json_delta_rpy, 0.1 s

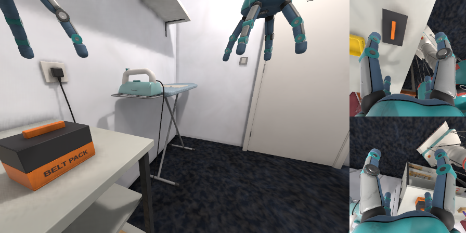R 284 -392 235, 0 0 -100, 0 100 0, 126, tips 0 -73 123, 72 0 123, 0 72 123, -72 0 123. L 421 -4 224, 0 0 -100, 0 -100 0, 126, tips 0 73 123, 73 0 123, 0 -73 123, -73 0 123. Base. Head -38 18. Camera 154 -58 184, 75 -59 -31, -62 -79 0

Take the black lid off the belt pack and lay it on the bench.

{"right": {"position": {"x": 0.7, "y": 0.0, "z": -0.3}}, "left": {"position": {"x": 0.8, "y": 0.0, "z": -0.4}}, "base": {"forward": -0.3, "left": -0.9, "turn_left": 1.0}}
